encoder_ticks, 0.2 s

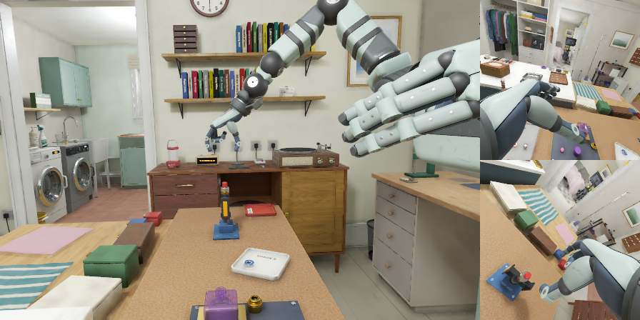R joints 159 25 -16 113 3 -3 -24, 501 -385 248, 1 -1 -100, 99 -13 1, 43, tips 13 1 101, 13 76 101, 5 37 62, -9 33 55. L joints 130 103 68 143 40 6 -8, 419 220 330, 29 -83 -48, -95 -30 -4, 81, tips 13 10 103, 18 -89 104, 3 -89 105, -11 -90 102. Torso joints 780. Base. Camera 593 450 338, -17 -98 -14, -99 17 -2
3860,2337,1860,3336,2081,2014,1773,43,13,1,101,13,76,101,5,37,62,-9,33,55,3531,3219,2821,3678,2499,2116,1952,81,13,10,103,18,-89,104,3,-89,105,-11,-90,102,780,0,0,2048

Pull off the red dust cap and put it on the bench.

3839,2345,1862,3342,2075,2041,1769,30,13,12,91,13,67,92,5,37,63,-9,33,55,3531,3219,2821,3678,2499,2116,1952,81,13,10,103,18,-89,104,3,-89,105,-11,-90,102,780,0,0,2048
